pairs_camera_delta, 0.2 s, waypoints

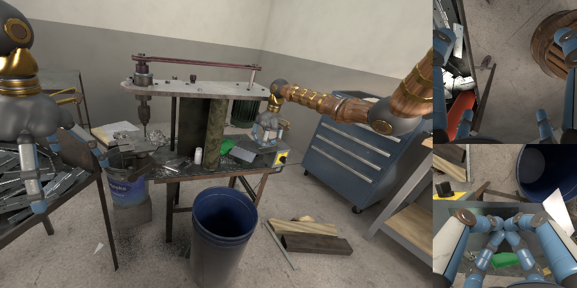R 235 1 981, -14 86 48, -95 -26 19, 8, tips 0 -16 174, 12 -1 172, 0 12 172, -12 -1 172. L -383 60 443, -14 86 49, 87 -13 47, 195, tips 0 110 179, 110 0 179, 0 -110 179, -110 0 179. Camera 643, 14 -86 -49

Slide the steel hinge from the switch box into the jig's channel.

R: position x=-2 y=+4 z=+3 rotation rx=+0.1 ry=+0.0 rz=+0.0 grip=+17 thumb thumb_x=+0 thumb_y=-9 thumb_z=+5 index index_x=+13 index_y=+1 index_z=+7 middle middle_x=+0 middle_y=+13 middle_z=+7 ring ring_x=-13 ring_y=+1 ring_z=+7 | L: position x=+0 y=+0 z=+0
